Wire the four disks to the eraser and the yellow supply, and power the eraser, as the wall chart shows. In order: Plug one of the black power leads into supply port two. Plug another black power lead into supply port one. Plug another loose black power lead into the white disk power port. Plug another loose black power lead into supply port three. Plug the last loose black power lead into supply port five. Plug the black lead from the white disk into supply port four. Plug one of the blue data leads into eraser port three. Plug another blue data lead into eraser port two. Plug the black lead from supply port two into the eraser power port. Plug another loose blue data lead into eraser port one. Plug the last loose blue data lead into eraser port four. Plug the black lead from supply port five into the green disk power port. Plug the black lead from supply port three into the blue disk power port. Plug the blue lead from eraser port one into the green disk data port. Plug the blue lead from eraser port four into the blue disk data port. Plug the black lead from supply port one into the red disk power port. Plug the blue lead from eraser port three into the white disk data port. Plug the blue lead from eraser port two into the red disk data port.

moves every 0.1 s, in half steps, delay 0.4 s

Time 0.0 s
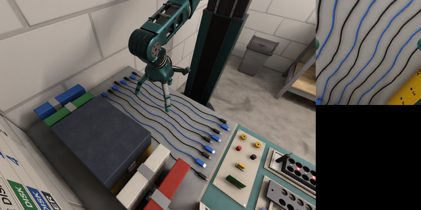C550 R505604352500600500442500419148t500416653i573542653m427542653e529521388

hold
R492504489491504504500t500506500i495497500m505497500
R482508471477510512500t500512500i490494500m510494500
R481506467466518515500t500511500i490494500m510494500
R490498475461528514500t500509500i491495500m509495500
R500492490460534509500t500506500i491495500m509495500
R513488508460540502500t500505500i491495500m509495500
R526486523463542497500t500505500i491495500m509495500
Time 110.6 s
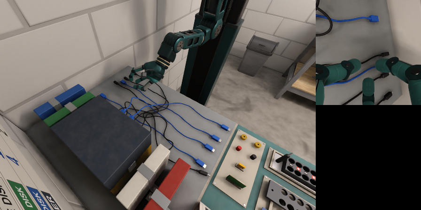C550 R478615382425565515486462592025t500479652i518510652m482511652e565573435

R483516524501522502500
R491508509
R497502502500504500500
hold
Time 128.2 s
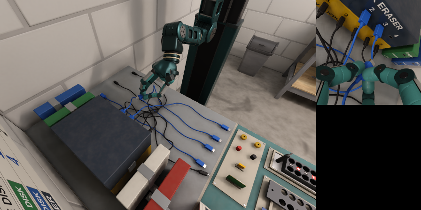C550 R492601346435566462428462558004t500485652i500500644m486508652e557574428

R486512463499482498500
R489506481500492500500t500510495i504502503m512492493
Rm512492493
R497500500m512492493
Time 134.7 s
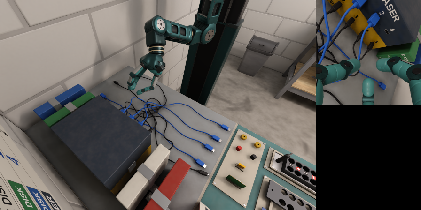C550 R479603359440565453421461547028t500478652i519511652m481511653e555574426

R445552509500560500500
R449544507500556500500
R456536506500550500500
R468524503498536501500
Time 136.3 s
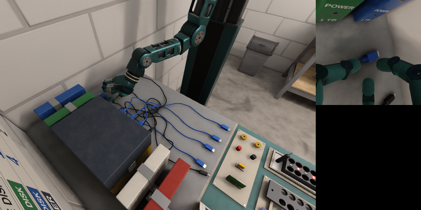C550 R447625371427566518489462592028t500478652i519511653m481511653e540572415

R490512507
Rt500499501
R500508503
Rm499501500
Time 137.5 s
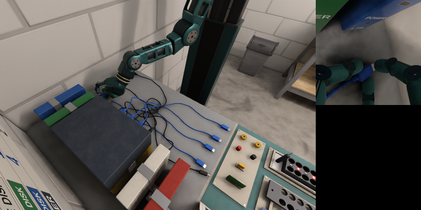C550 R437629373427566517488463592020t500482652i516509653m484509653e532569412

Rt500513494i487492492m518490490
hold
Ri497498498
hold
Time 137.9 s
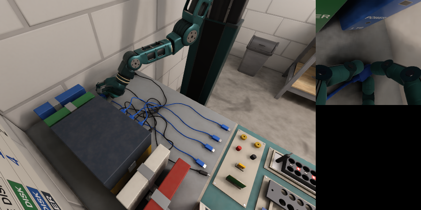C550 R437630373427566517489463592013t500484651i509505650m485509652e532569412

Ri499499499
hold
R501496502502498499500
R503486500500494497500
R509470496502486496500t500510496i501500501m514492493
R518460490503478493500t500508496i503502502m511493494
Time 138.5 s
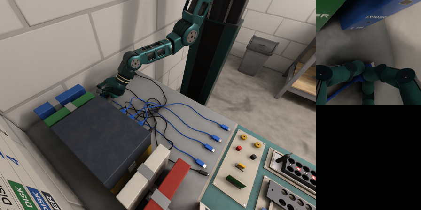C550 R437630373427566518489463592005t500484651i501500644m486508652e532569412

R531456481503468491500
R543456475505458489500t500506498i505503503m508494496
R551454469503450491500t500507497i502501501m510493495
R553454468502446489500t500509496i499499499m512492493
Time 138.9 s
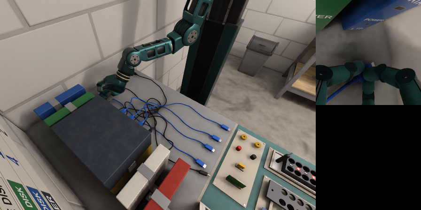C550 R438626372427567513482462591005t500484652i501500645m486508652e533570413

R551450469499444491500t500511495i496498498m514491492
R547446470497444492500t500512494i495497497m515490491
R547448470497444495500t500513494i495497497m516490490
R548454467493444497500t500512494i497498498m516490490
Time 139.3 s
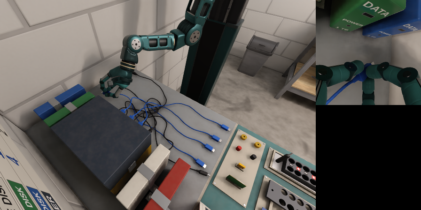C550 R448617366431572493452462579009t500484652i505503647m486508652e537571416

R551468465493446500500m516490490
R551482462492446503500
R543500460490446507500t500510495i501501501m513491492
R529512458490450507500t500511495i499500500m515490491
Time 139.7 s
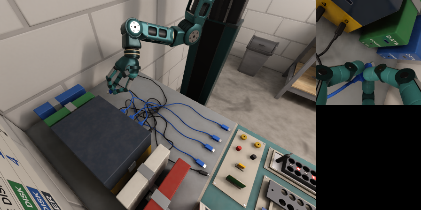C550 R458606360442574466424466555005t500484652i501500645m486508652e536571417

R507518461493460507500t500510495i501500500m513491492
R490516465495472506500t500508496i503502502m510493494
R487512475495484503500m510493494
R491506484t500506498i505503503m508494496
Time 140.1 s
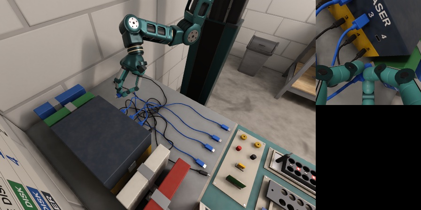C550 R468604351458570442409466525005t500484651i501500645m486508652e535571416

R495502493500498500500t500504498i505503503m506495497
Rm506495497
Rm506495496
Rt500505498m506495497
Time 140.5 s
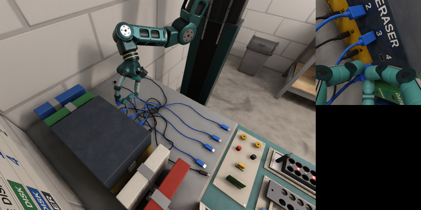C550 R467607344467566432408463510007t500484651i503502646m486508652e530569414

R499500498m506495497
R493498490500502503500m506495497
R486498483m506495497
R486498483500502503500m506495497
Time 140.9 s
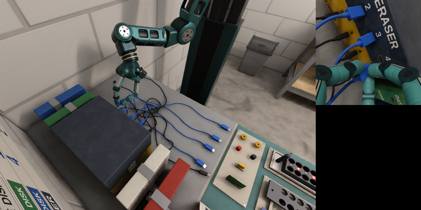C550 R467607344467566432408463509011t500483652i507504649m486508652e529568413

R489498488m506495497
R491500491m506494497
R494500492m506494497
R495500493m506494497
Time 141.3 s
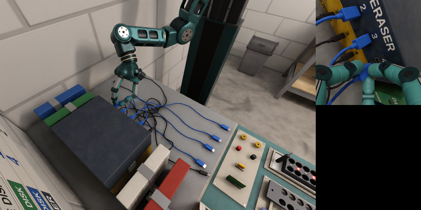C550 R465606342466565432408462510011t500483652i507504649m486508652e528568412

R497498495m506494497
Rm505494497
R498500497t500506497i499499499m506494496
Rt500507497i497498498m508493495
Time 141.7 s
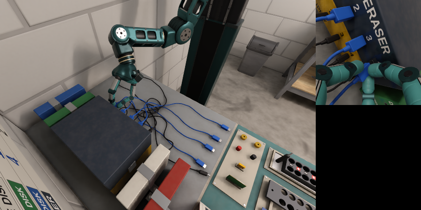C550 R463606340465565433408462510011t500483652i507504649m486508652e526567411

Rt500509496i496497497m510492494
Rt500510496i495497497m511491493
Rt500511495i495497497m513490492
Rt500512494i495497497m514489491
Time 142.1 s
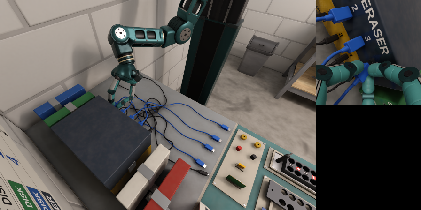C550 R463606339465565433408462510010t500484651i507504649m486508652e525567410

R502500499m515489491
R506500505m514489491
R511500512t500510495i500500501m513490492
R514500520t500507497i503502502m509492494
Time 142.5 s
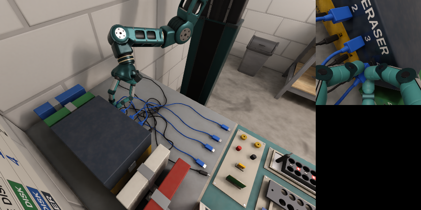C550 R463606339465565433408462510005t500484651i502501645m486508652e525567410

R515500521m509492494
R513500518m509492495
R509500513t500504498i505503503m505494497
Rm505494497
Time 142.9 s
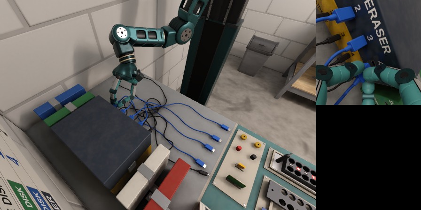C550 R464606341465565433408461510005t500484651i500500645m486508652e527567411

Rm505494497
Rt500505498m505494497
Rm505494497
R499500496500504500500m505494497
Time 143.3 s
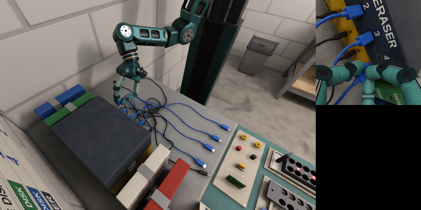C550 R467606344465565433408461510008t500484652i505503647m486508652e530569413

R496500491498512501500m505494497
R492502486498522501500m505494497
R491502484497526500500m505494497
R491500484497522500500m505494497
R491500487498512501500m504494497
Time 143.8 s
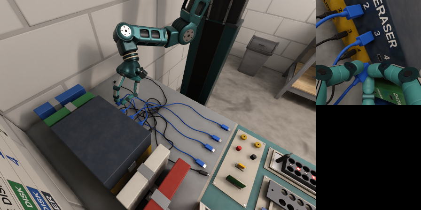C550 R467606344464565433408461511010t500483652i507504649m486508652e530569413

R493500490m504494497
R494500492m504494497
R494498492m505494497
R495500493m505494497
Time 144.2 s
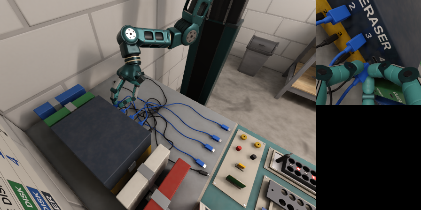C550 R465606341454564438411462526010t500483652i507504649m486508652e533570413

R495500493t500506497i499499499m506492496
Rt500508497i497498498m508491495
Rt500509496i495497497m510490494
Rt500510496i495497497m512489493
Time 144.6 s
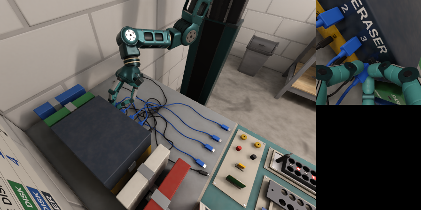C550 R463606339453564439412461527010t500484652i507504649m486508652e532569412

Rt500511495i495497497m513488492
R494498495t500515492i492496494m518486488
R493496493i493496495m519485487
R490498490t500515492m519485487
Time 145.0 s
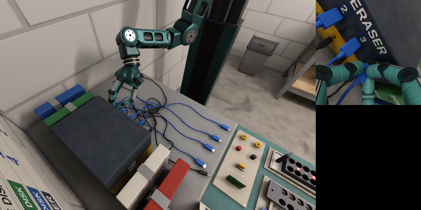C550 R463606339453564439412461527008t500484651i504503647m486508652e531569412

R489506488m519485487
R488508486i495497497m519485487
R488498486498498501500m519485487
R488492486m519485487
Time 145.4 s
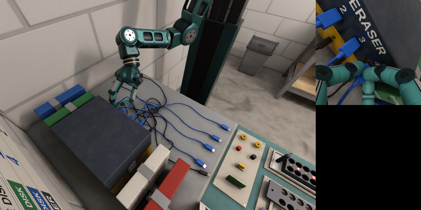C550 R463606339453564439412461527004t500485651i500500644m486508652e531569412

R488502486t500515492m519485487
R489510488m519485487
R489500488m519485487
R488496486m519485487
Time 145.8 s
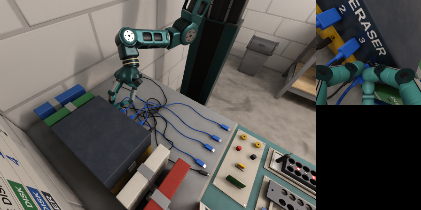C550 R463606338454564439412462527004t500485651i500500644m486508652e530569411

R490504485m519485487
R490510485m519485487
R488500486
R487496485
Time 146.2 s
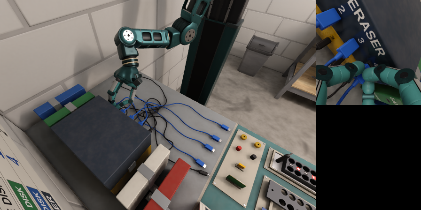C550 R462606338454564439412462527004t500485651i500500644m486508652e530568411

R487504485
R490510485
R492500489
R490494490
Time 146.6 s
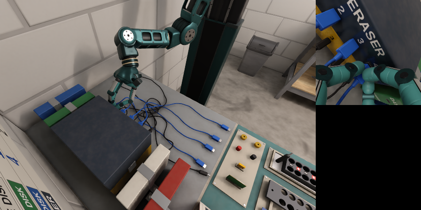C550 R462606338454564439412462527004t500485651i500500644m486508652e529568411

R489504488
R490508490
R490504490
R490500490
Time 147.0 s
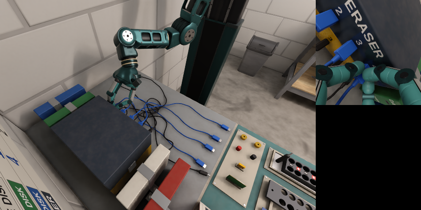C550 R462606337454564439412462527004t500485651i500500644m486508652e529568410

hold
hold
R497500495t500513493i497498498m519489488
R503500500t500509496i499500500m513493493
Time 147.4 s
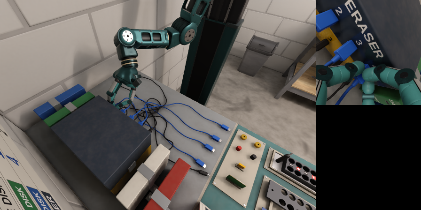C550 R462606337454564438412462527004t500485651i500500644m487508652e529568410

R505500504t500503499m505497498
R507498507500500500500t500499500i500500499m499500500
R512494514i501500500
R517490520t500498499i502501500m499501499
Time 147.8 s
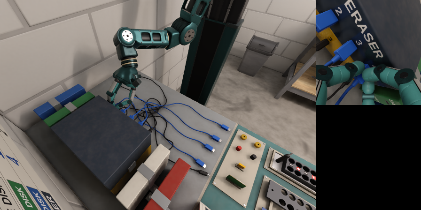C550 R462606337454564439412462527004t500485651i500500644m486508652e529568411

R523478530i503502500m499501499
R525472536t500501500i501500500m501499499
R516478533500508500500i506504503
R505492528500518500500t500500501i510506506m500500501
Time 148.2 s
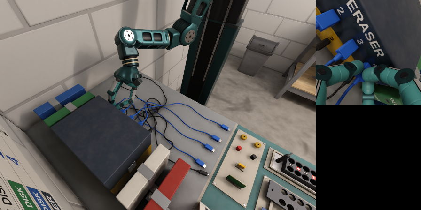C550 R463606338453564439412461527007t500483651i500500644m484509653e531569412

R499498537500532500500i511507507
R497496551500544500500t500498501i509505506
R497500563500554500500i506503503
R498504567499558498500i504502502
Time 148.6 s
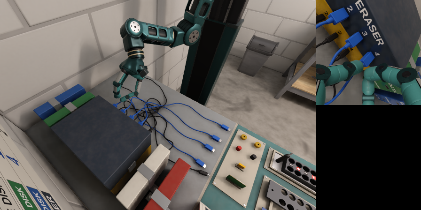C550 R467601345452564439412461528008t500483651i502501644m485509651e536571416

R496512568499560498500
R495520567500562500500
R496530561502562499500
R496538557502560499500
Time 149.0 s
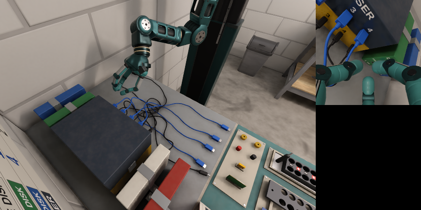C550 R466601355437564455424462552019t500482652i514508651m484509653e545573421

R495546552500560500500
R496552549500560500500
R493554546500560500500
R489554544499560498500
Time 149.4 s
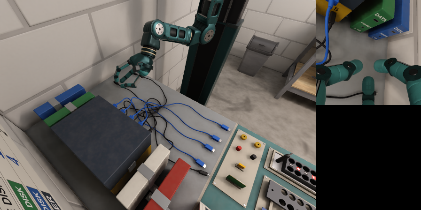C550 R465605370425565486452463580020t500481652i516509652m484509653e555574426

R481548540499558498500
R475540534500552500500
R476528524500540500500
R481518515499526498500
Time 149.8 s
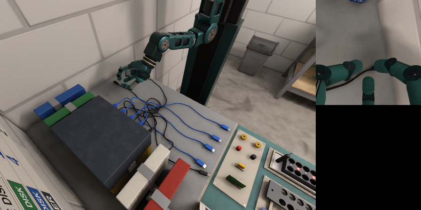C550 R464615381426565518489462592020t500481652i516509652m484509653e557574427

R491508509499514498500
R498502504
hold
hold
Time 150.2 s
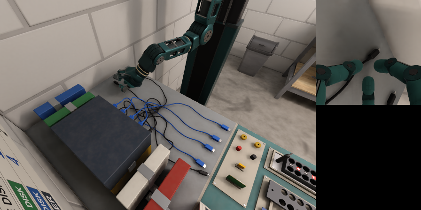C550 R460623389437565543522463590020t500481652i516509652m484509653e551574422

R490504507
R480510517
R470514523
R468516527
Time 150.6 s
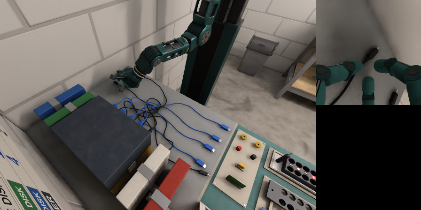C550 R459624390441566546528463589020t500481652i516509652m484509653e549573420

R467516526
R472516522
R482516513
R492512506
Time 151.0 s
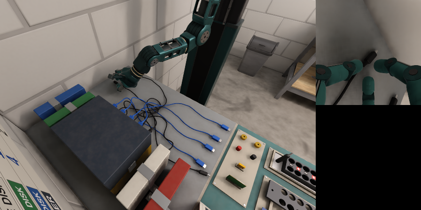C550 R455626393441566546528463589020t500481652i516509652m484509653e547573420

R498506501
Rt500498501m499500500
hold
Rt500501501i498499500m502499500
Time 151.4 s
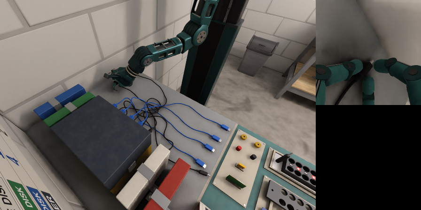C550 R449629397441566546528463589020t500482652i516509652m484509653e544573419

Rt500503501i496498500m504498500
Rt500503501
Rt500499500i499499500m501500500
Rt500503498i495497497m505497497
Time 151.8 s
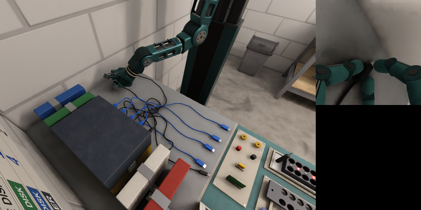C550 R449630397440566546528463589020t500482652i516509652m484509652e544573419

Rt500507496i491495494m510494494
R501504502502500499500t500510496i488493493m512493493
Rt500507497i494496496m509495495
Rt500505498i499499500m507496496
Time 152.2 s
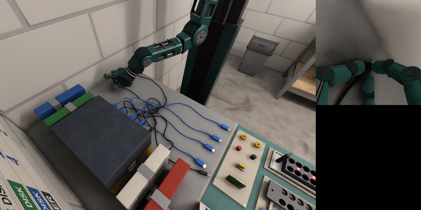C550 R449630397440566546528463589014t500485652i513507652m486508653e544573419

Rt500506497m509495495
Rt500507497i499499500m510494495
Ri498499498m511494494
R501494502500496500500
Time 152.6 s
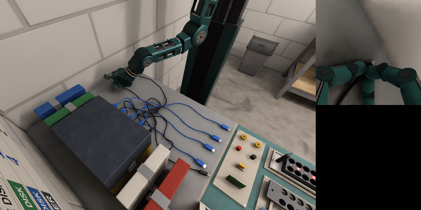C550 R449630397440566546527462589004t500487651i503502647m488507651e544573419

R501484502500492500500
R500470497500482500500t500506497i501501501m509495495
R501460492500474500500t500505498i503502503m507496497
R503458483500462500500
R503460476500452500500t500503498i503502502m505497498
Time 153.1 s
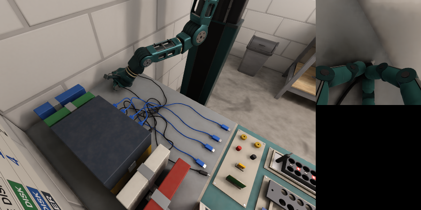C550 R449630398440566546527462589004t500487651i503502646m488507651e544573420

R504464471500446500500t500502499i503502502m503498498
R502466467500444500500t500503499i502501501m504497498
R502468467500444500500
R500468468501444502500t500504498m504497498
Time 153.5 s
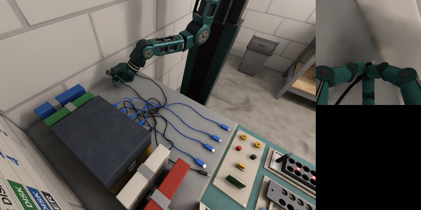C550 R449623396433566534510463592006t500486652i505503648m488507652e548573422

R500468466501444502500t500505498i499499499m506496497
R500472461500444500500t500504498i500500499m504497498
R501482456500444500500t500504498i499499499m506496497
R501490448500442500500t500505497i498499499m507495496
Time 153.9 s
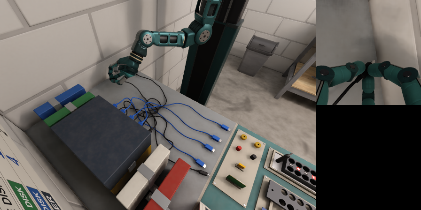C550 R450616388425566506475463589008t500486652i507504650m487507652e550574424

R500500441500444500500t500504498i499500500m506496497
R498512438500444500500t500505497i499499499m507495496
R493532441500446500500t500504498i501500500m505496497
R486546449500450500500t500505498i499500500m507495497
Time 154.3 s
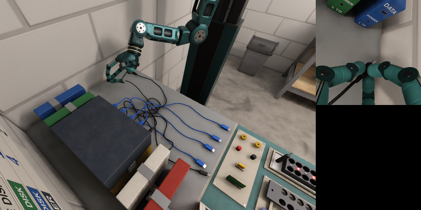C550 R450610380428565477442462572007t500486652i507504649m487507652e545573423

R483552458500460500500t500506497i498499499m508495495
R480548468502470499500t500507497i497498499m509494495
R485532479502482499500t500508496i496498498m510493494
R490514485
